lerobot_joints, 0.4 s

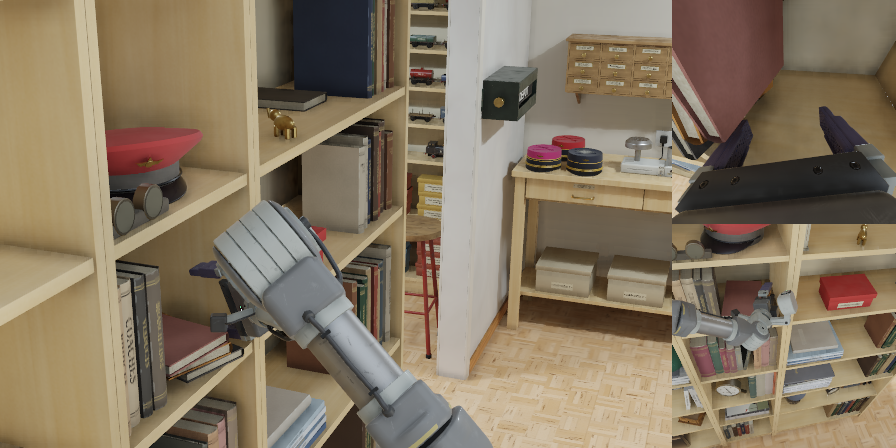R joints -45 43 -57 111 147 56 -50, 689 107 85, 91 36 -22, 12 28 95, 94. Torso joints 514. Camera -710 494 686, 87 -38 -31, -40 -92 0
{"j1.pos": -45.4, "j2.pos": 43.4, "j3.pos": -56.6, "j4.pos": 110.7, "j5.pos": 147.3, "j6.pos": 55.9, "j7.pos": -49.9, "grip.pos": 100, "t1.pos": 513.8}

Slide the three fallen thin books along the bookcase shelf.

{"j1.pos": -43.8, "j2.pos": 44.9, "j3.pos": -55.8, "j4.pos": 112.5, "j5.pos": 147.0, "j6.pos": 59.3, "j7.pos": -50.5, "grip.pos": 100, "t1.pos": 514.3}
